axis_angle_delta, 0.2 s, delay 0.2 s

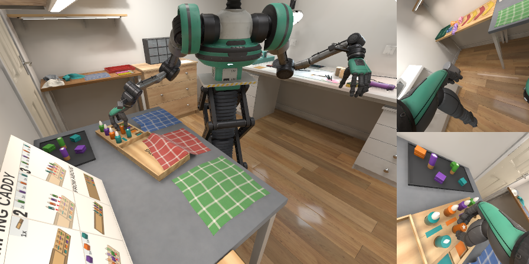R 84 -568 57, -5 3 -100, -30 -95 -1, 15, tips 15 29 124, 24 58 125, 7 60 125, -10 43 56, -22 42 51. L 240 503 221, 0 0 -100, -94 34 0, 96, tips 15 12 123, 21 -106 124, 4 -106 125, -13 -107 122, -28 -104 102. Base. Camera 940 -320 512, -84 14 -52, 18 98 -2

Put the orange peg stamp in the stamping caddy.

right position: 0.0 0.0 -0.1; gripper: 2.6; thumb: 0.0 -0.6 0.0; index: 0.0 0.9 0.0; middle: 0.0 0.8 0.0; ring: 0.0 -0.1 0.1; little: 0.1 -0.1 0.1
left position: 0.0 0.0 0.0
base: 0.0 0.0 0.0
